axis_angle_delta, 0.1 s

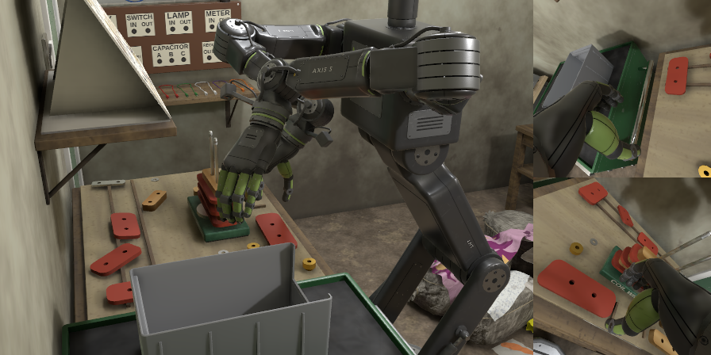R 356 64 75, 2 -6 -100, 100 1 2, 68, tips 15 6 124, 21 89 125, 4 88 125, -13 89 122, -28 90 109. L 471 291 185, -1 0 -100, -76 -65 1, 78, tips 15 0 124, 21 -93 125, 4 -93 125, -12 -94 121, -27 -94 107. Base. Camera 700 1181 630, -27 -88 -40, -95 30 -1

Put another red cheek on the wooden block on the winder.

right position: 0.0 0.7 -1.6; rotation: -0.09 0.91 0.40 1.1; gripper: 6.8; thumb: 0.0 -0.1 0.0; index: 0.0 0.0 0.0; middle: 0.0 0.0 0.0; ring: 0.0 0.0 -0.1; little: 0.1 0.0 0.0
left position: 0.0 0.0 -0.1; gripper: 7.9; thumb: 0.0 0.0 0.0; index: 0.0 0.0 0.0; middle: 0.0 0.0 0.0; little: 0.0 0.0 0.0
base: 0.0 0.0 0.0
